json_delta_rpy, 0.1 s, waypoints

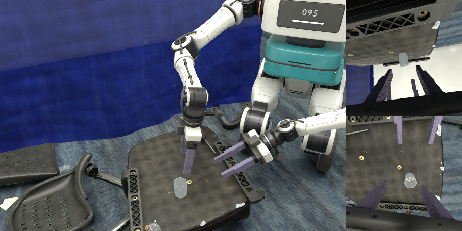R 571 -278 439, 8 -13 -99, 86 50 0, 90. L 514 -162 402, 55 -71 -44, 79 61 1, 66. Camera 1304 69 1220, -72 -38 -59, -43 90 -4

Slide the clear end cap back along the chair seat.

{"right": {"position": {"x": -8.9, "y": 0.2, "z": 14.0}, "rotation": {"roll": 1.0, "pitch": 0.7, "yaw": -0.1}}, "left": {"position": {"x": 0.0, "y": 0.5, "z": -0.2}, "rotation": {"roll": 0.0, "pitch": 0.5, "yaw": 0.2}}}
